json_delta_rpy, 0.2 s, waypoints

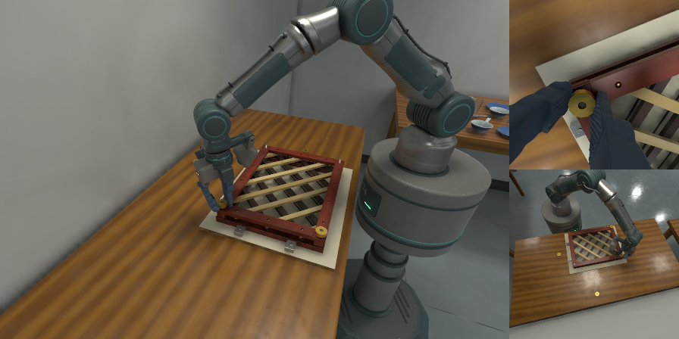R 638 151 73, -9 -5 -100, -87 -49 10, 26. Base. Camera 585 742 576, -3 -83 -56, -100 3 2

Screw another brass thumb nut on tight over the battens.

{"arm": {"position": {"x": -0.7, "y": 7.1, "z": 0.7}, "rotation": {"roll": -0.1, "pitch": 0.0, "yaw": -28.0}, "grip": 0.19}, "base": {"forward": 0.0, "left": 0.1, "turn_left": 0.0}}
